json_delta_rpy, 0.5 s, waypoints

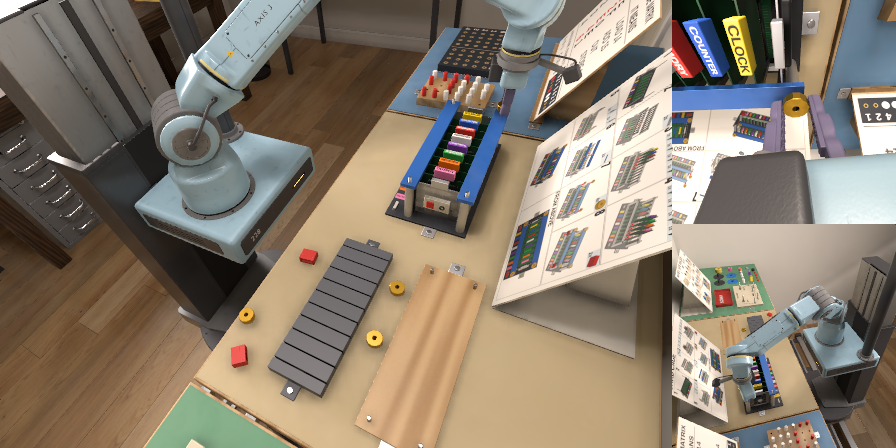R 583 330 113, 0 -1 -100, -16 99 -1, 24. Base. Camera 632 -383 567, -37 53 -76, 88 46 -11

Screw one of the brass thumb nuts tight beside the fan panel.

{"arm": {"position": {"x": 1.3, "y": -3.7, "z": 1.0}, "rotation": {"roll": -0.4, "pitch": -0.4, "yaw": -0.9}, "grip": 0.55}, "base": {"forward": 0.0, "left": 0.2, "turn_left": 0.0}}
